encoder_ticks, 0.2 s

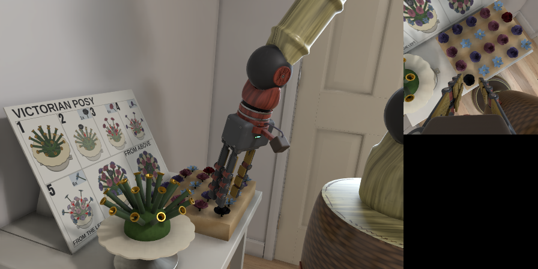R joints -7 -22 45 125 -29 24 76, 380 -10 102, 20 -18 -96, -68 -73 -1, 42. Torso joints 135. Base. Camera 368 641 390, 11 -96 -25, -99 -14 7
1964,1800,2565,3470,1715,2320,2917,42,135,0,0,2048

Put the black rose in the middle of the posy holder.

1959,1799,2565,3469,1716,2323,2922,42,135,0,0,2048
